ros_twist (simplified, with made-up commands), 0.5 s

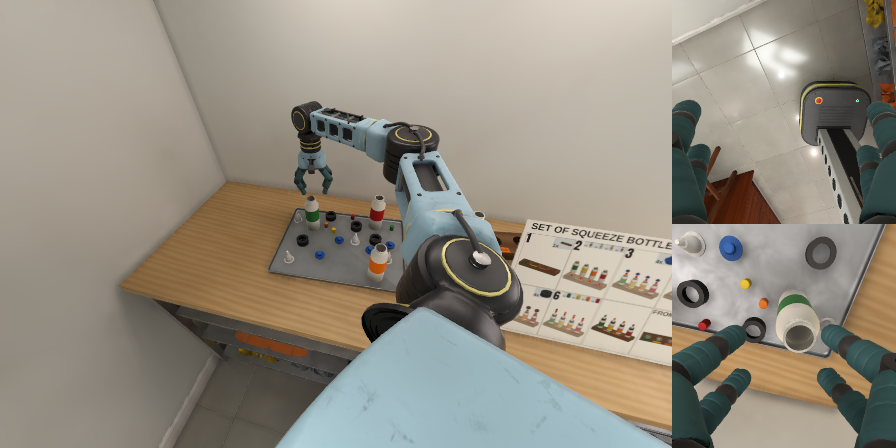R 517 -526 193, -1 0 -100, 77 64 0, 51, tips 19 -34 131, 19 34 131, -19 34 131, -19 -34 131. L 455 342 264, 0 0 -100, 0 -100 0, 112, tips 19 66 131, 19 -66 131, -19 -66 131, -19 66 131. Base. Head -54 44. Camera 102 -67 624, 41 -58 -70, -81 -58 0

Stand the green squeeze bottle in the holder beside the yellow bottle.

right_twist: {linear: {x: 0.010, y: 0.004, z: -0.021}, angular: {x: 0.00, y: 0.00, z: 0.00}}
right_gripper: {position: 0.051}
right_thumb: {thumb_x: 0.000, thumb_y: 0.000, thumb_z: 0.000}
right_index: {index_x: 0.000, index_y: 0.000, index_z: 0.000}
right_middle: {middle_x: 0.000, middle_y: 0.000, middle_z: 0.000}
right_ring: {ring_x: 0.000, ring_y: 0.000, ring_z: 0.000}
left_twist: {linear: {x: -0.001, y: 0.000, z: 0.000}, angular: {x: 0.00, y: 0.00, z: 0.00}}
left_gripper: {position: 0.112}
left_thumb: {thumb_x: 0.000, thumb_y: 0.000, thumb_z: 0.000}
left_index: {index_x: 0.000, index_y: 0.000, index_z: 0.000}
left_middle: {middle_x: 0.000, middle_y: 0.000, middle_z: 0.000}
left_ring: {ring_x: 0.000, ring_y: 0.000, ring_z: 0.000}
cmd_vel: {linear: {x: 0.000, y: 0.000}, angular: {z: 0.000}}
head: {pan: 0.00, tilt: 0.00}
